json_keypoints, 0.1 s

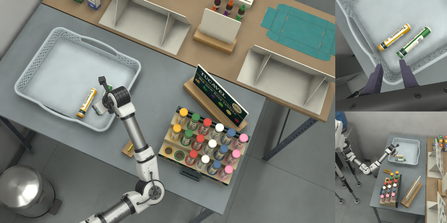R 797 21 1032, 13 43 -89, 82 -56 -15, 35. Base. Camera 244 -262 2494, 37 1 -93, 19 -98 7
{"arm": {"points": [781.0, -30.9, 1139.4, 774.5, 36.2, 1036.3, 819.4, 5.5, 1028.2]}, "base": [0.0, 0.0, 0.000]}

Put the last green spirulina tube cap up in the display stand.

{"arm": {"points": [792.2, -25.5, 1130.5, 779.9, 36.7, 1025.0, 829.6, 13.7, 1019.9]}, "base": [0.1, 0.0, 0.000]}
